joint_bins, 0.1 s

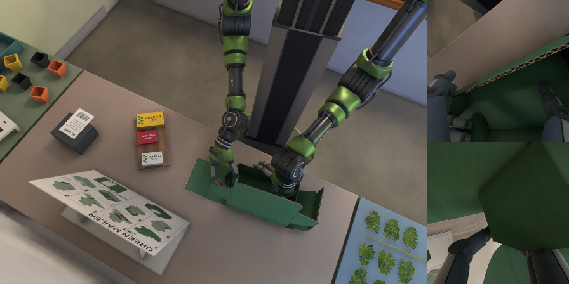R joints -17 -17 87 -58 -34 -24, 496 -117 912, 74 43 -51, -34 90 26, 0, tips 0 -6 145, 12 9 146, -12 10 148. L joints -26 5 82 -17 -82 -102, 434 22 907, -25 -30 -92, 59 70 -39, 126, tips 0 76 145, 12 -74 147, -12 -74 146. Torso joints 826. Base. Camera 820 -75 1936, -42 -13 -90, -30 95 1

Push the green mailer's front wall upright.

128 128 128 128 128 128 0 128 128 128 128 128 128 128 128 128 128 126 130 129 131 116 254 128 128 128 128 128 128 128 128 128 128 128 128 128
